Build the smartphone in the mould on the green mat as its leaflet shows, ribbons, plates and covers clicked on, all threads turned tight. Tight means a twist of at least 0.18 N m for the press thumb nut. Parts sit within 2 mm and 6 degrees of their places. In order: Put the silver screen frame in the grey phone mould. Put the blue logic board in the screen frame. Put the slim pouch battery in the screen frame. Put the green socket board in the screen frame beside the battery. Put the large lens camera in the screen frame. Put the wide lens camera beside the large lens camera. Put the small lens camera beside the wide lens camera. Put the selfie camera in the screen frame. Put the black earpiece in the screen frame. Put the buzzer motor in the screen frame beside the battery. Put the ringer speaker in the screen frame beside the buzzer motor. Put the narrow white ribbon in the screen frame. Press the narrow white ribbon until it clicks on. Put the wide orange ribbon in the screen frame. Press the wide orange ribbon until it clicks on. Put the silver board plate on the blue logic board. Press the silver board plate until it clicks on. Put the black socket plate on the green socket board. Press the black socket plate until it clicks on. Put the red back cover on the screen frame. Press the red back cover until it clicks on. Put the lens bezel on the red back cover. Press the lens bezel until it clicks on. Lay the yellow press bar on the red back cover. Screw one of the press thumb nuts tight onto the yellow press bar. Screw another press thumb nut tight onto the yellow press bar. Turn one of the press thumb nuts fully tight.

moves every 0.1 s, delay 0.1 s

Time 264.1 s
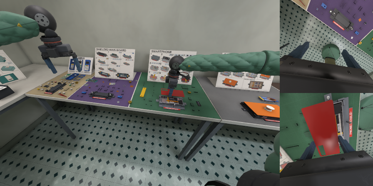C538 R556606385500600501482501402075e666530326 L405554368500600500598500518110e322526278

R497519482
R498515491
R500509497
R500504498
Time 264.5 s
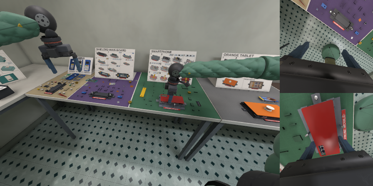C538 R555613380500600500482500402075e667533326 L405555368500600500598500518110e322526278

R500500499
hold
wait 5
R499499499
hold
